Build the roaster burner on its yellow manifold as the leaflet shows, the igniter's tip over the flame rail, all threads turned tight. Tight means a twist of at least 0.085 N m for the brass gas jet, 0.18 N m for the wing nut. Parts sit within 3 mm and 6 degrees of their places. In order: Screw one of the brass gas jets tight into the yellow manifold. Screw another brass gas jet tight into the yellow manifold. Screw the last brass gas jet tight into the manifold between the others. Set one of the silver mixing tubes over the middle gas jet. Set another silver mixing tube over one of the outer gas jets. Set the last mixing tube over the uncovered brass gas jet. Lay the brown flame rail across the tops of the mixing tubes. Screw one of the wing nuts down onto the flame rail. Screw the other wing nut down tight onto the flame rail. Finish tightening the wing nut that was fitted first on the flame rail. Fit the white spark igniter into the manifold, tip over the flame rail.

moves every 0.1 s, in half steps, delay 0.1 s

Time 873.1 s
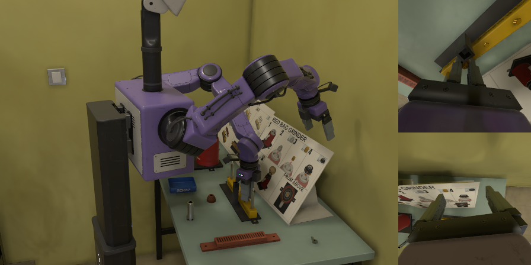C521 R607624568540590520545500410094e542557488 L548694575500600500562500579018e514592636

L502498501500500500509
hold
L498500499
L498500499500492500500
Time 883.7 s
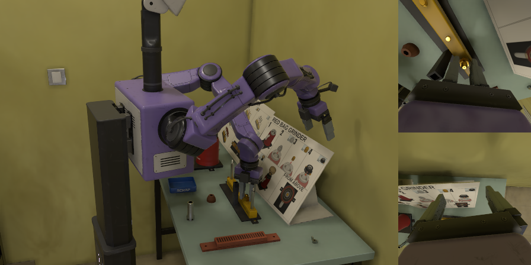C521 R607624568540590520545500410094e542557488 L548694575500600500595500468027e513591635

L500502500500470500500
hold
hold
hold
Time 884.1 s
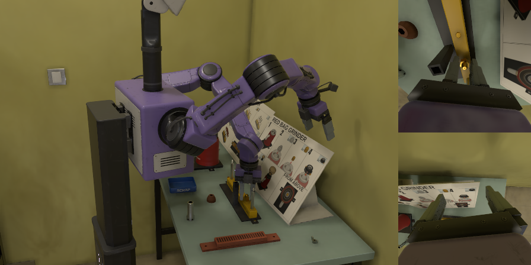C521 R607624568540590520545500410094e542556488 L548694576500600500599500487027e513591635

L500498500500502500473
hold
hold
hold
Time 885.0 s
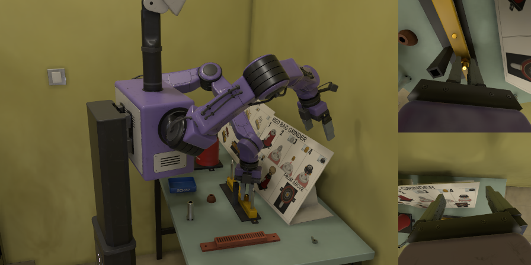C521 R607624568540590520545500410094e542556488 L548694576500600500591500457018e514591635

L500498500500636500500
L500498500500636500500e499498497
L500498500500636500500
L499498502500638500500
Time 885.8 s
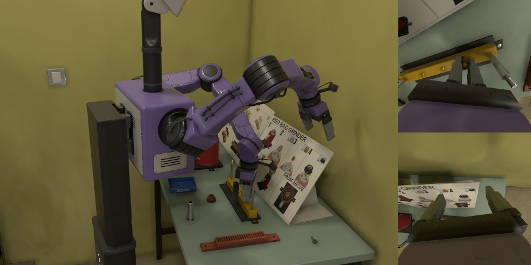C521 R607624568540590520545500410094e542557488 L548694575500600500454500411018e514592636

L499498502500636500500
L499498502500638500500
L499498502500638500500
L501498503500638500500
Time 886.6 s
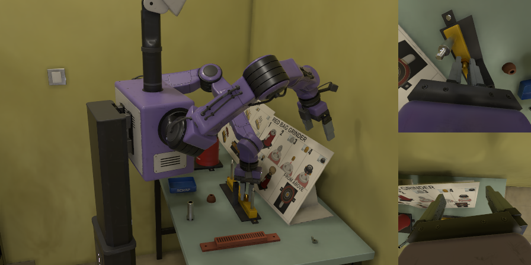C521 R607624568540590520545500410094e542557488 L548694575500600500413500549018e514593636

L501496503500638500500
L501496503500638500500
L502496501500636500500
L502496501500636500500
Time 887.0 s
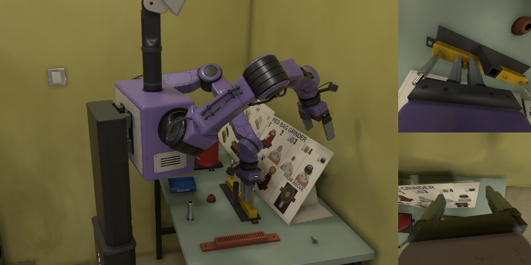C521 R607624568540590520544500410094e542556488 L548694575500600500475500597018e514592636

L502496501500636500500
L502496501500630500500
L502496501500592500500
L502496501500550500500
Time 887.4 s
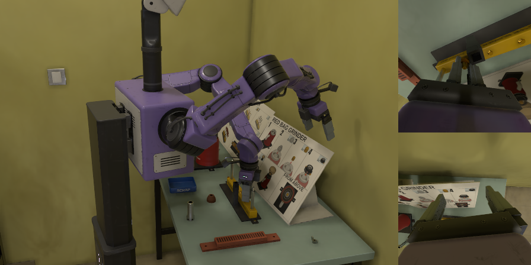C521 R607624568540590520545500410094e542556488 L548694575500600500551500586018e514593636

hold
hold
hold
L502496501500498500510
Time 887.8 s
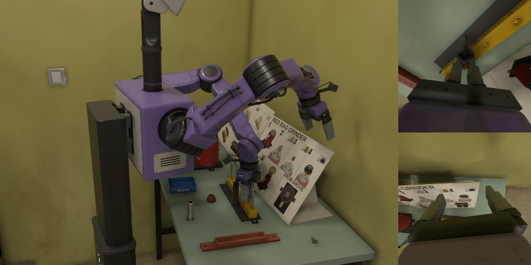C521 R607624568540590520545500410094e542556488 L548694575500600500562500579018e514593636

L502496501500498500509
hold
hold
L498500499500492500500
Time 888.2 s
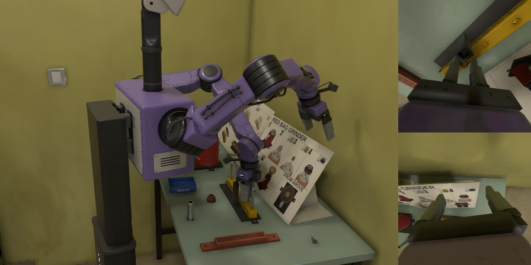C521 R607624568540590520545500410094e542556488 L548694576500600500561500579027e514593637

L498500499500456500500e500494493
L498500499500416500500
L500500500500382500500
L499500502500370500500
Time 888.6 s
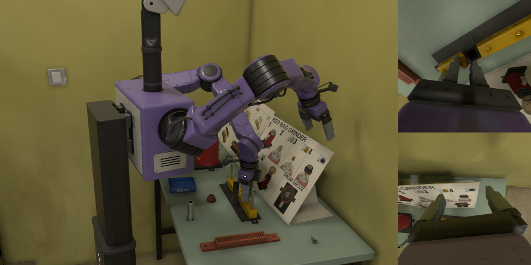C521 R607624568540590520545500410094e542557488 L548694575500600500527500596027e514592636

L499500502500366500500
L499500502500366500500
L500500500500368500500e501498496
L500500500500368500500
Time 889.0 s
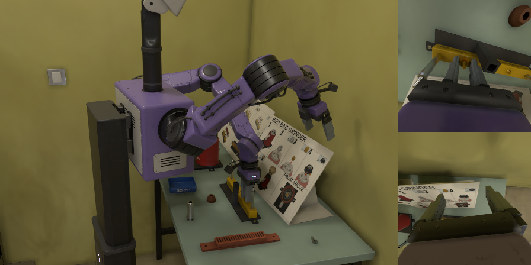C521 R607624568540590520545500410094e542557488 L548694576500600500451500587027e514592636

L500500500500368500500
L498500499500366500500
L498500499500366500500
L500500500500366500500e499496497
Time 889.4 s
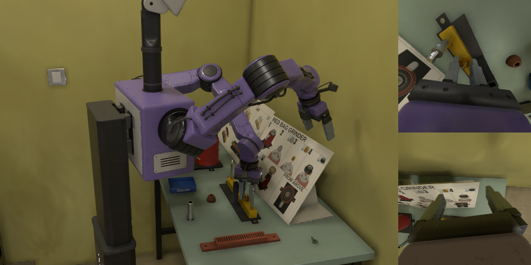C521 R607624568540590520545500410094e542557488 L548694575500600500404500527027e514592636

L500500500500366500500
L500498500501368498500
L500498500501368498500
L500500500500368500500
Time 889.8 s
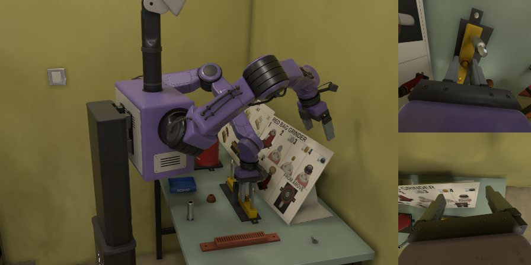C521 R607624568540590520545500410094e542557488 L548694575500600500412500452027e514592635

L500500500500366500500
L500500500500366500500e499496497
L500500500500366500500
L500500500500368500500
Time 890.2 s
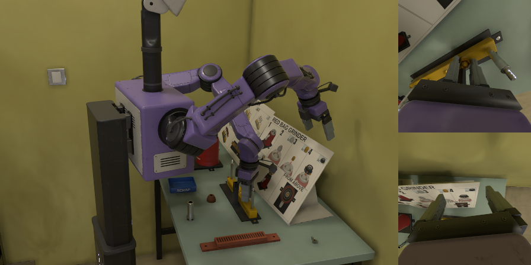C521 R607624568540590520545500410094e542557488 L548694576500600500472500404027e514592635

L500500500500368500500
L499500502501366498500
L499500502501366498500e499494497
L497500501500366500500
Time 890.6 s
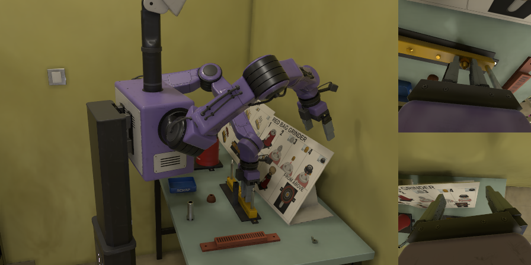C521 R607624568540590520545500410094e542557488 L548694576500600500539500408027e514592636

L498498499500368500500
L500500500500372500500
L500500500500394500500e499496497
L500502500500424500500
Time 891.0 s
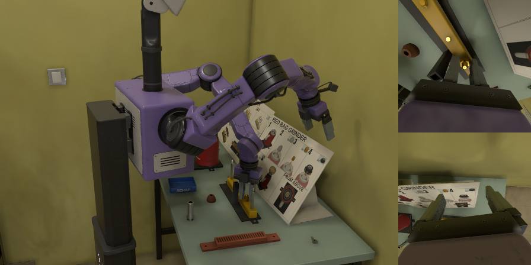C521 R607624568540590520545500410094e542556488 L548694576500600500595500468027e514591635

L500502500500458500500
hold
L500500500500494500500
hold
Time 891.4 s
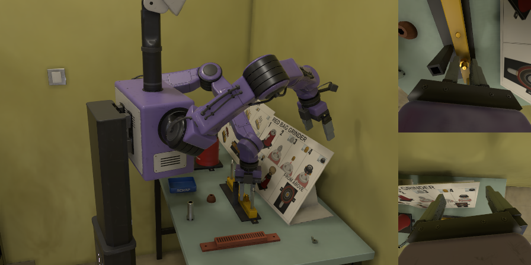C521 R607624568540590520545500410094e542556488 L548694576500600500599500486027e514591635

hold
L500500500500500500473
hold
hold
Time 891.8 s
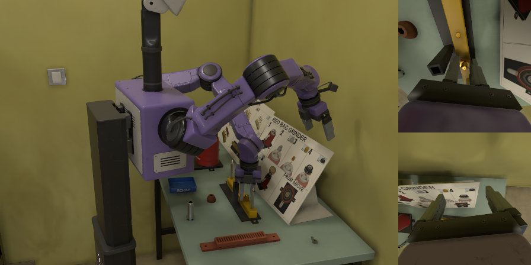C521 R607624568540590520545500410094e542556488 L548694576500600500599500487018e514591635

hold
L500500500500508500500
L500500500500546500500
L500500500500590500500
L500500500500622500500
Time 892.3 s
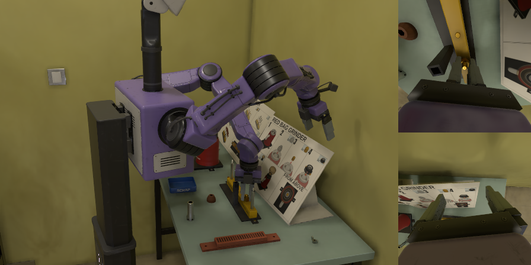C521 R607624568540590520545500410094e542556488 L548694576500600500597500474018e514591635

L500500500500634500500
L500500500500636500500
L500500500500638500500e499496497
L500500500500638500500
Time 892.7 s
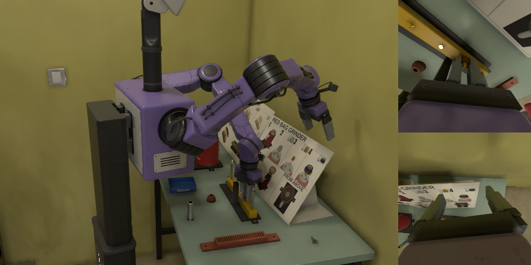C521 R607624568540590520545500410094e542556488 L548694576500600500551500414018e514592635

L499498502500638500500
L499498502500638500500
L499498502500638500500
L499498502500638500500
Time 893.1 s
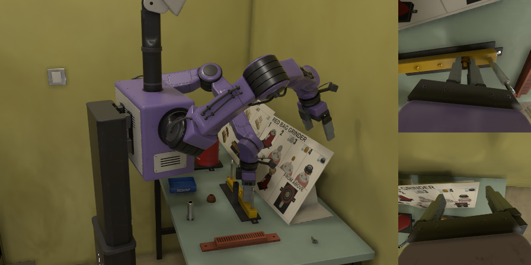C521 R607624568540590520544500410094e542557488 L548694575500600500472500404018e514592636

L499498502500638500500
L499498502502638501500
L499498502502638501500e499496497
L499498502500638500500
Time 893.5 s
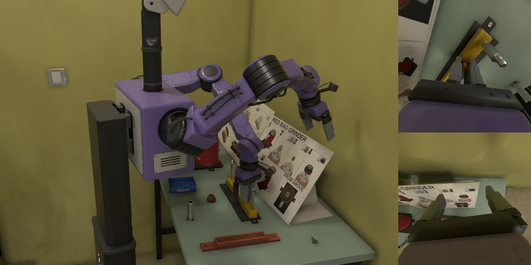C521 R607624568540590520544500410094e542556488 L548694575500600500416500445018e514592636

L501498503500638500500
L501498503500638500500
L501498503500634500500
L501498503500616500500
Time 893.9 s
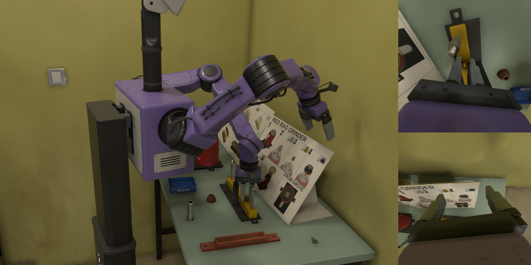C521 R607624568540590520545500410094e542556488 L548695575500600500403500523018e514592636

L501498503500592500500
L501498503500556500500e500494493
hold
hold
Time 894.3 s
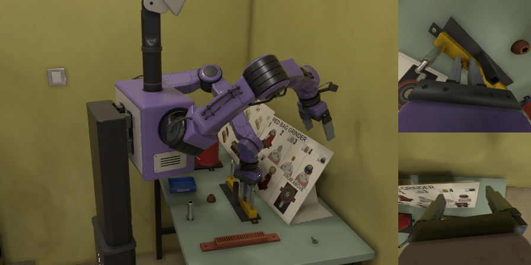C521 R607624568540590520545500410094e542557488 L548695576500600500432500573019e514592636

hold
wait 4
L497496501
hold
hold
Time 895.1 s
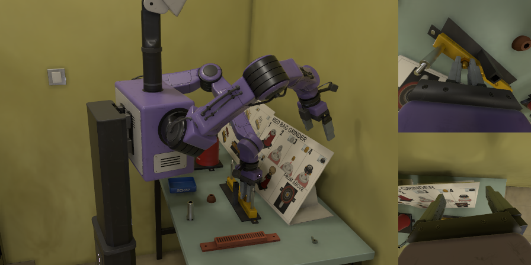C521 R607624568540590520545500410094e542557488 L548695576500600500433500574019e514592636

hold
hold
L497496501500504500510
L497496501500504500508
hold
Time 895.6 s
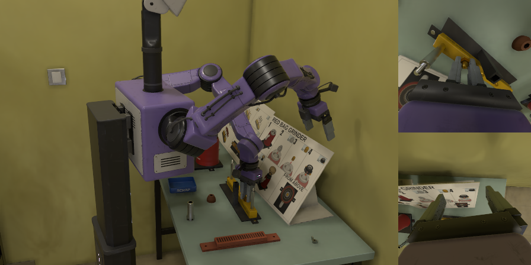C521 R607624568540590520545500410094e542557488 L548694575500600500433500575029e513592636

hold
L502500501500480500500
L502500501500446500500
L500500500500414500500
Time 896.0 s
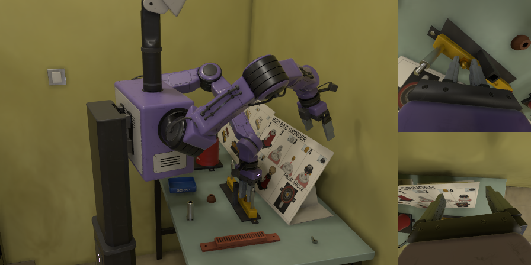C521 R607624568540590520545500410094e542557488 L548694576500600500430500572027e513592636

L498500499500396500500
L498500499500390500500
L500500500500388500500
L500500500500388500500
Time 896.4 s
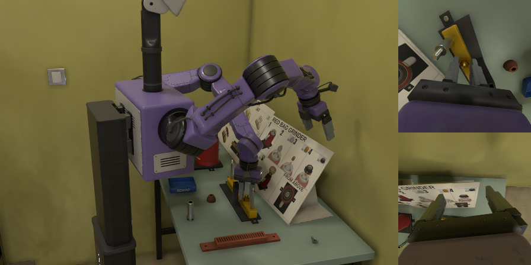C521 R607624568540590520545500410094e542557488 L548694575500600500402500520027e513592636

L500500500500388500500e501496496
L500492500500406500500
L500478500500434500500
L499460502500458500500
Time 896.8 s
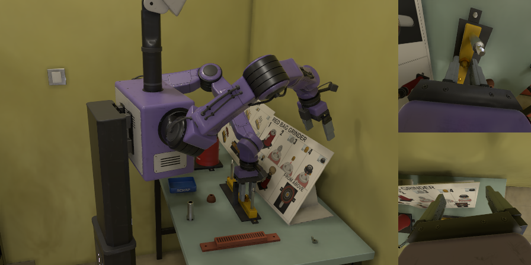C521 R607624568540590520544500410094e542556488 L548694576500600500408500460027e513591636

L499442502500468500500
L500432500500470500500
L498432499500472500500
L500442500500476500500
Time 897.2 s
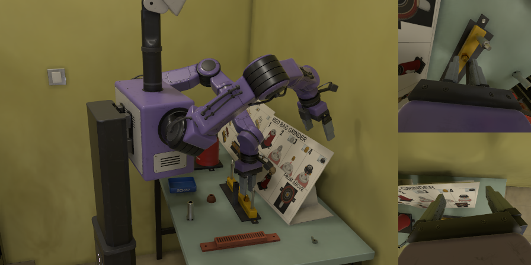C521 R607624568540590520545500410094e542557488 L548684576500600500418500442027e511585638

L500454500502480501500
L500468500502486501500
L500482500
hold
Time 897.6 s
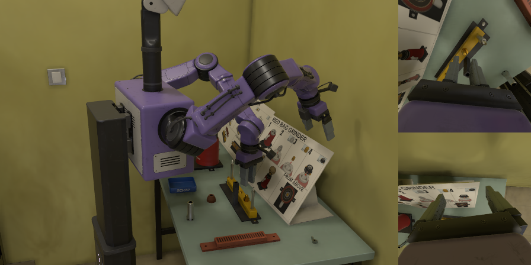C521 R607624568540590520545500410094e542557488 L548676576500600500425500433027e510581639

hold
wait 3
L500502500
hold
hold
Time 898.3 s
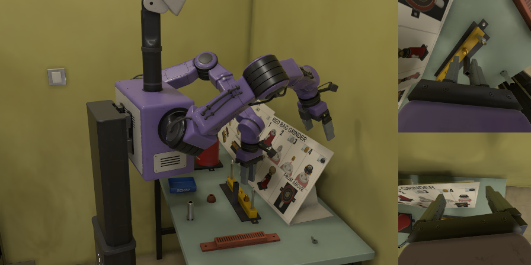C521 R607624568540590520545500410094e542557488 L548676576500600500426500433027e510581639

hold
L500500500e498494496
Le495476479
Le490460464
Le485448451
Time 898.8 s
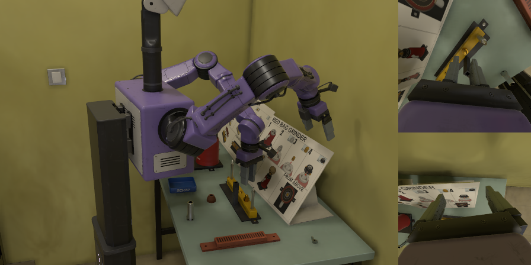C521 R607624568540590520545500410094e542557488 L548676576500600500426500433027e510580638

Le481446446
Le479448442
Le482460449
hold
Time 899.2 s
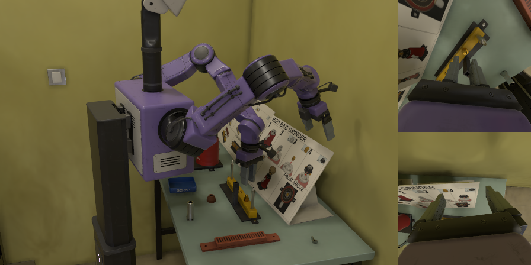C521 R607624568540590520544500410094e542557488 L548676576500600500426500433027e506570627

hold
hold
hold
L499492526499490497515
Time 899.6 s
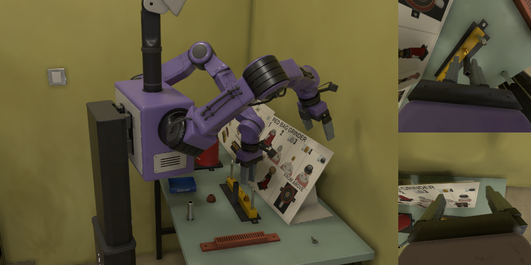C521 R607624568540590520545500410094e542557488 L548676576500600500426500433027e506569625

L499482555500482493500
L499470591498472489500e463450555
L496464613497466486500
L497460626497460486500
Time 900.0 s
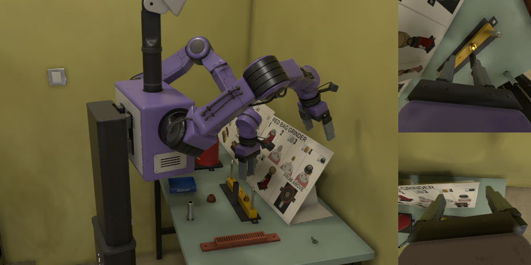C521 R607624568540590520545500410094e542557488 L548672588505600500435503424042e501562633

L494460629497458486500
L496460630497458486500e433452563
L496460630497460486500
L496460630497460486500
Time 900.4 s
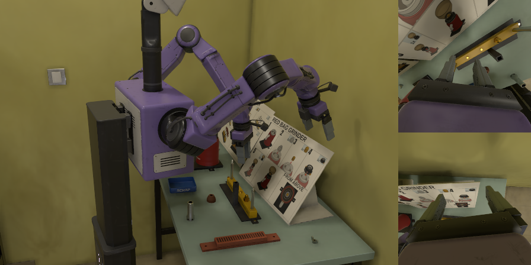C521 R607624568540590520545500410094e542557488 L548666610514599500456506410042e489554644

L493460631499458487500
L492460633499458487500e428470545
L492460633499458487500e428474538
L492460633499458487500
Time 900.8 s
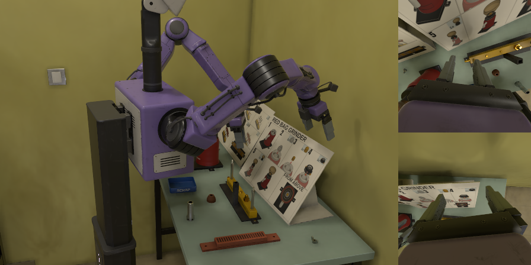C521 R607624568540590520545500410094e542557488 L547659632522598502480507402042e477549654

L491462631501458488500
L489464633501458488500
L486466635502456489500
L482470637502456489500e448492520
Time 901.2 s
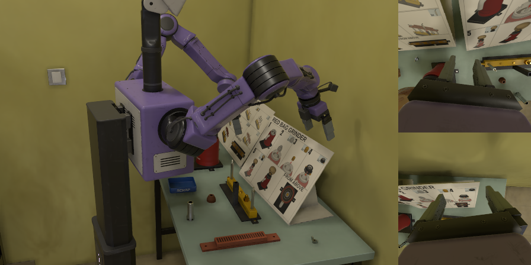C521 R607624568540590520545500410094e542557488 L545653654527596507505506400042e466547660

L477474637501454491500e454494515
L471480635502454494500e459496514
L462488634501454496500e464500514
L452498632501454498500
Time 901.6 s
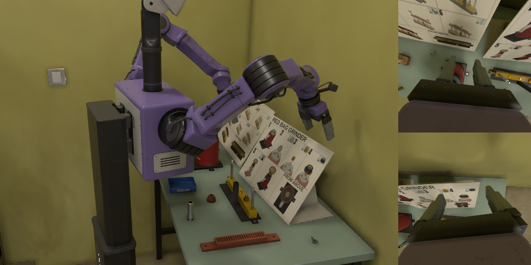C521 R607624568540590520545500410094e542557488 L541649674529595514528505404042e459546663

L443508626500452500500
L434518619499452504500
L424528613498452506500
L415538604498454511500
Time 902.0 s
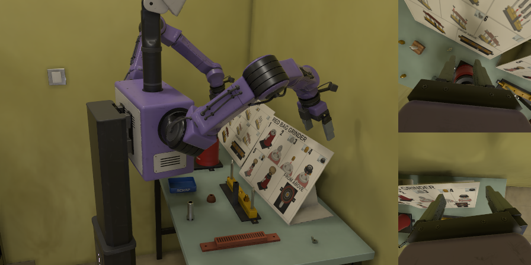C521 R607624568540590520545500410094e542557488 L532651695524595520553505415042e454548666

L408544597498456511500e498512518
L403550589495456511500e499514519
L399552581496458509500
L395554573494458508500
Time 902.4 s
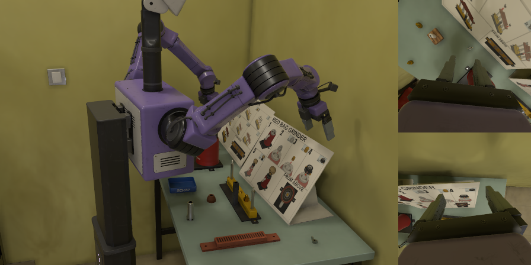C521 R607624568540590520545500410094e542557488 L514660713512597522575506434042e452551671

L392554567494462508500
L388556562491462506500
L387556556492464504500
L385556552491464503500
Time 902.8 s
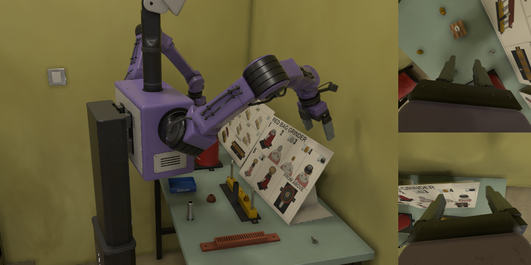C521 R607624568540590520545500410094e542557488 L496669724503598519588506453042e448556677

L384554549490464500500
L384554547488464499500e455538530
L384554542488464499500e462538527
L385556541487464498500e468538526
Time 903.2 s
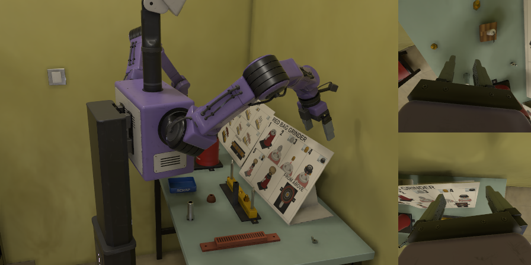C521 R607624568540590520545500410094e542557488 L476679732500599513596503472042e440562682

L388554537487464498500
L398552532487466498500
L413546525487470498500e467546524
L438536516488476499500e485536519
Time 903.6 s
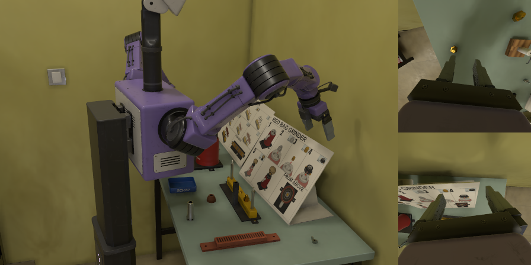C521 R607624568540590520545500410094e542557488 L458688738500600504600501492042e433570687

L463526509491482499500e498524513
L483514503494488501500
hold
L500500500500498500500
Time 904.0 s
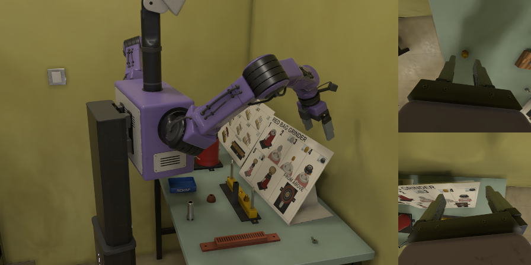C521 R607624568540590520545500410094e542556488 L454691739500600500600500500042e433573688

hold
hold
hold
hold
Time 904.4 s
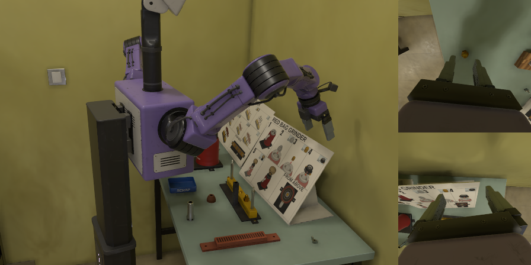C521 R607624568540590520545500410094e542556488 L454691739500600500600500500042e433573688

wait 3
L500514500500504500500
L500528500500510500500
L500544500
L502548501500508500500
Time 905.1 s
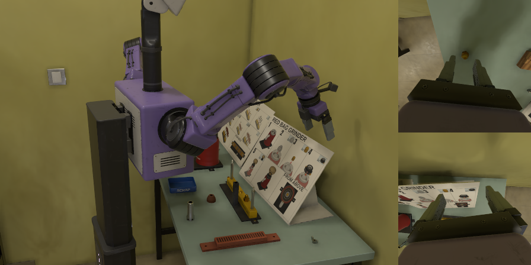C521 R607624568540590520545500410094e542556488 L454695740500600500600500496042e433576690

L500546500
L500540500
L500530500
L500522500
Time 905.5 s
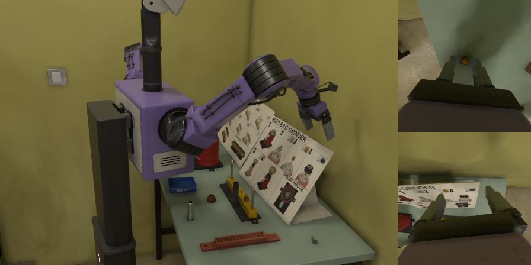C521 R607624568540590520545500410094e542556488 L454702740500600500600500495042e432581692

hold
hold
hold
hold
L500500500500500500460
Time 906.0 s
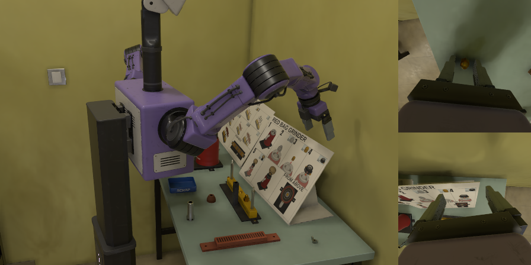C521 R607624568540590520545500410094e542556488 L454704740500600500600500495042e432583692

L500500500500500500460
L500500500500500500478
hold
L501490498
L504470498503504499500
